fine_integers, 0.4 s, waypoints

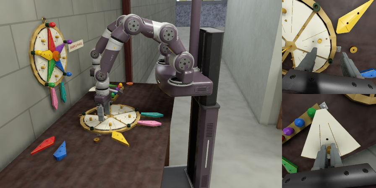R 525 -245 103, 1 0 -100, 62 79 0, 13. L 460 210 96, 1 0 -100, 36 93 0, 64. Base. Camera 359 1290 642, -8 -92 -37, -100 9 -2
52532,-24506,10284,10249,29611,-39,1324,46002,21042,9571,5701,30762,-4,6402,0,0,0

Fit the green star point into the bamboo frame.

51549,-13369,10284,12071,29014,67,938,39222,29198,8571,13714,28167,115,6402,-17,7,2
